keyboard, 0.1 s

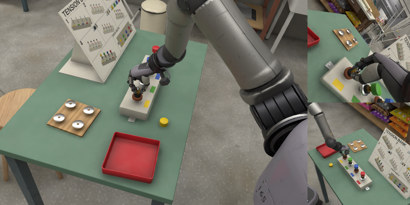R 7 630 692, 0 100 0, -97 0 25, 7, tips 13 27 104, 20 47 105, 5 48 105, -8 34 53. Base. Camera 724, 7 70 71, 100 -10 0

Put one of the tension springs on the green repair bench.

> r11 x7 middle 0 1 1 ring 0 0 -1
